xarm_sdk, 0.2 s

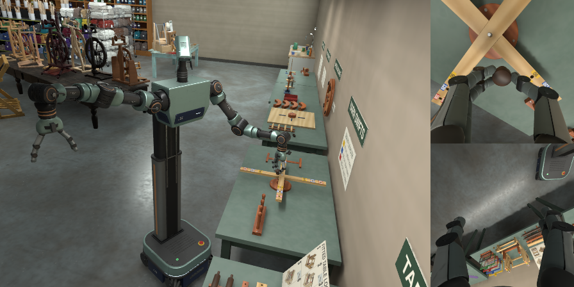R 262 -812 595, 0 0 -100, 0 100 0, 126, tips 0 -75 146, 12 74 147, -12 74 147. L 527 426 156, 0 0 -100, 94 -34 0, 24, tips 0 22 145, 12 -18 146, -12 -19 146. Base. Camera 1415 -1146 1170, -62 66 -43, 71 70 5
right.set_servo_cartesian([261.7, -811.5, 595.3, 179.9, -0.1, -180.0])
right.set_gripper_position(850)
right.move_thumb(0.0, -74.9, 145.6)
right.move_index(11.5, 73.6, 146.7)
right.move_middle(-11.5, 73.6, 146.7)
left.set_servo_cartesian([527.4, 426.2, 156.4, 180.0, 0.0, 70.2])
left.set_gripper_position(160)
left.move_thumb(0.0, 21.9, 144.8)
left.move_index(11.5, -18.3, 146.0)
left.move_middle(-11.5, -19.5, 146.4)
base.move(0.0, 0.0, 0.0)

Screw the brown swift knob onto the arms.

right.set_servo_cartesian([261.8, -811.3, 595.4, 180.0, -0.1, -180.0])
left.set_servo_cartesian([523.0, 457.2, 146.7, 180.0, 0.0, 78.4])
left.set_gripper_position(57)
left.move_thumb(0.0, 2.4, 137.4)
left.move_index(11.5, -4.3, 140.3)
left.move_middle(-11.5, -3.4, 140.4)
base.move(0.1, 0.1, 0.0)
